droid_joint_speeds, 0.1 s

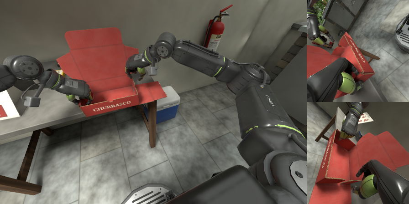R joints 85 46 -71 99 78 -57 -8, 570 -128 106, 33 0 -95, 52 83 18, 15, tips 15 26 124, 15 68 125, 7 44 70, -10 41 63, -22 39 57. L joints 103 38 -101 88 111 -59 -53, 542 121 52, 27 16 -95, 3 98 17, 5, tips 16 -34 124, 15 -63 125, 7 -45 62, -10 -43 56, -22 -42 50. Torso joints 236. Base. Camera 97 -31 426, 64 -26 -72, -38 -93 0

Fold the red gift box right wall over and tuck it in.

[-0.04, 0.31, 0.04, 0.48, -0.41, -0.14, 1.56, 0.80, 0.000, -0.021, -0.001, -0.001, 0.018, 0.001, 0.000, 0.000, 0.000, 0.000, 0.000, 0.000, 0.000, 0.000, 0.000, 0.00, 0.00, 0.00, 0.00, 0.00, 0.00, 0.00, 1.00, 0.000, 0.000, 0.000, 0.000, 0.000, 0.000, 0.000, 0.000, 0.000, 0.000, 0.000, 0.000, 0.000, 0.000, 0.000, 0.001, 0.000, 0.000, 0.00]
